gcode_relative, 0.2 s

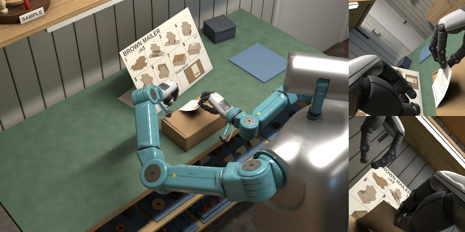R 572 -18 922, 82 0 -58, 58 0 82, 0, tips 18 40 123, 22 50 125, 5 52 124. L 624 89 966, 18 -32 -93, -30 88 -36, 8, tips 15 -35 124, 21 -58 125, 4 -58 125. Base. Camera -419 965 2197, 55 -47 -69, -65 -76 -1

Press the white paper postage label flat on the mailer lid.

T1 G91 G1 X-7.3 Y-0.5 Z-11.9
T1 M100 (thumb) -0.2 1.3 -0.9
T1 M100 (index) -0.4 -2.0 -0.7
T1 M100 (middle) -0.1 -1.2 -0.1
T2 G91 G1 X0.0 Y0.0 Z0.0 A0.0 B0.0 C0.0 S8.2
